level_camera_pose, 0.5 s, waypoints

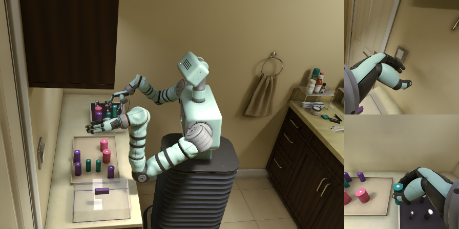R -181 992 1564, -11 72 -68, -99 0 15, 20, tips 13 22 104, 17 55 105, 3 55 105. L -220 801 1105, -92 33 21, 26 11 96, 31, tips 13 -17 104, 18 -61 105, 4 -61 105. Base. Camera 2013, 8 53 84, 99 -14 0
R455748641489572432401500515020t500500500i500500500m500500500 L445700526408533521526511596031t500500500i500500500m500500500 B500500500

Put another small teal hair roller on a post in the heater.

R458751653490573432401500515005t501507499i500495499m500498499
